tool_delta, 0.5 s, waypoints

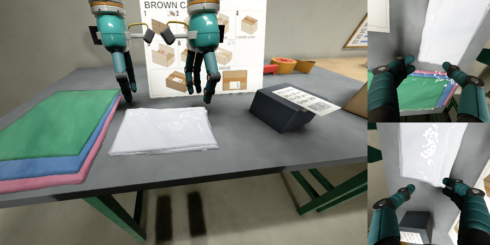R 42 149 293, 4 99 -16, -31 16 94, 55, tips 0 -37 145, 12 35 147, -12 36 147. L -141 152 304, 2 99 -17, 31 -17 -94, 55, tips 0 37 145, 12 -36 147, -12 -36 147. Base. Head -7 40. Camera 234, 0 65 76, 100 0 0

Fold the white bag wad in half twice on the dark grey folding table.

R514440511494494435501t500499500i500501500m500500500 L502495501506506434501t500500500i500500500m500500500 B500500500 E501500
